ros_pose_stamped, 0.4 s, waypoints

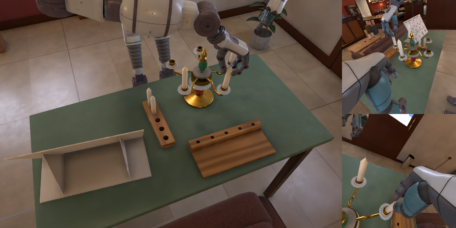R 646 153 283, 0 -1 -100, 34 94 -1, 7, tips 22 42 153, 33 65 154, 8 74 154. L 388 447 262, -22 -26 -94, -78 63 0, 40, tips 22 -16 146, 22 -99 147, 8 -54 93. Base. Camera 1267 -291 941, -58 20 -79, 32 95 0
right_pose: {position: {x: 0.6465, y: 0.1525, z: 0.2831}, orientation: {x: 0.172, y: 0.985, z: -0.004, w: 0.000}}
right_gripper: {position: 0.0075}
right_thumb: {thumb_x: 0.0221, thumb_y: 0.0417, thumb_z: 0.1530}
right_index: {index_x: 0.0329, index_y: 0.0650, index_z: 0.1537}
right_middle: {middle_x: 0.0079, middle_y: 0.0742, middle_z: 0.1543}
left_pose: {position: {x: 0.3876, y: 0.4473, z: 0.2620}, orientation: {x: 0.423, y: -0.889, z: 0.074, w: 0.157}}
left_gripper: {position: 0.0401}
left_thumb: {thumb_x: 0.0216, thumb_y: -0.0164, thumb_z: 0.1456}
left_index: {index_x: 0.0218, index_y: -0.0994, index_z: 0.1470}
left_middle: {middle_x: 0.0084, middle_y: -0.0542, middle_z: 0.0927}
base: {forward: 0.0000, left: 0.0000, turn_left: 0.000}

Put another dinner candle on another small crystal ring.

right_pose: {position: {x: 0.6465, y: 0.1523, z: 0.2807}, orientation: {x: 0.172, y: 0.985, z: -0.003, w: 0.001}}
right_gripper: {position: 0.0000}
right_thumb: {thumb_x: 0.0216, thumb_y: 0.0537, thumb_z: 0.1495}
right_index: {index_x: 0.0323, index_y: 0.0616, index_z: 0.1527}
right_middle: {middle_x: 0.0078, middle_y: 0.0654, middle_z: 0.1505}
left_pose: {position: {x: 0.3870, y: 0.4473, z: 0.2616}, orientation: {x: 0.423, y: -0.889, z: 0.077, w: 0.159}}
left_gripper: {position: 0.0403}
left_thumb: {thumb_x: 0.0219, thumb_y: -0.0173, thumb_z: 0.1462}
left_index: {index_x: 0.0222, index_y: -0.0998, index_z: 0.1478}
left_middle: {middle_x: 0.0084, middle_y: -0.0542, middle_z: 0.0928}
